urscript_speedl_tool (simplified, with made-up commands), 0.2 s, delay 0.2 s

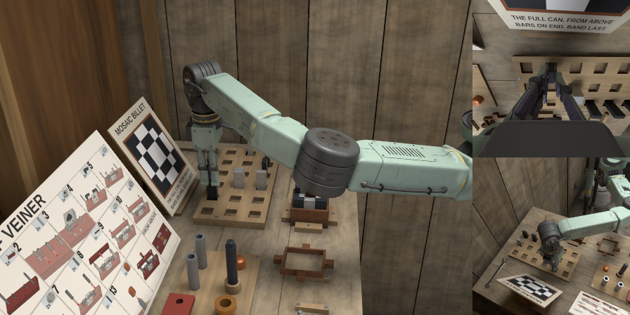R -85 596 1001, 0 100 0, 19 0 98, 12. Base. Camera 675, -2 48 88, 100 4 0

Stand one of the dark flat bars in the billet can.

speedl(in_tool([-0.001, 0.000, -0.018, 0.00, 0.00, 0.00]), a=5)
rq_move(255)
set_base([0.000, 0.000, 0.00])
